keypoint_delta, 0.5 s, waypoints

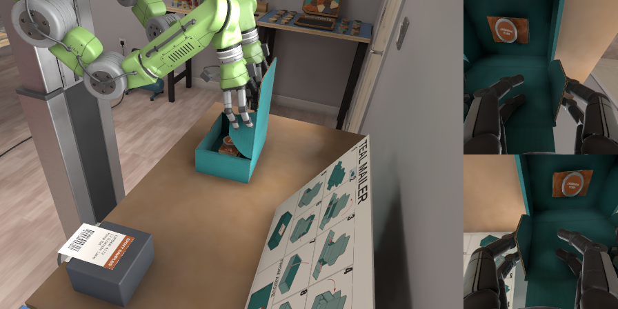R 65 408 743, 32 94 -12, 32 1 95, 56, tips 18 -37 147, 18 35 147, -18 33 146, -18 -34 146. L 112 408 902, 33 94 -8, 26 -1 97, 56, tips 19 37 147, 18 -35 147, -18 -34 146, -18 35 146. Base. Camera 593, 4 58 82, 100 -6 0

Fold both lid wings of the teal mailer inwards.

R483498463529497516498497513t501505499i500500500m500501501r500500500 L505499539517496470493495489t500496499i500500500m500499500r500500500 B500500500
